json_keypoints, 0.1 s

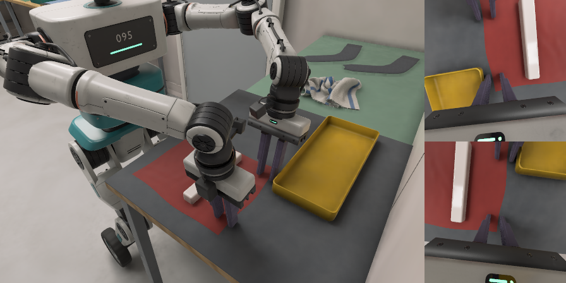R 611 -92 18, -1 15 -99, 100 9 0, 26. L 596 77 18, 1 -15 -99, -100 -9 0, 26. Base. Camera 863 -361 514, -57 54 -62, 70 71 -3
{"right": {"points": [612.9, -109.8, 136.9, 588.3, -93.6, 18.4, 634.1, -89.5, 18.3]}, "left": {"points": [594.3, 95.6, 137.0, 573.3, 75.4, 18.4, 618.7, 79.4, 18.4]}, "base": [0.0, 0.0, 0.000]}

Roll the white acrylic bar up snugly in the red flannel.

{"right": {"points": [613.3, -110.0, 132.0, 588.9, -93.7, 13.4, 634.7, -89.6, 13.5]}, "left": {"points": [593.9, 94.7, 132.0, 573.0, 74.4, 13.4, 618.4, 78.5, 13.4]}}
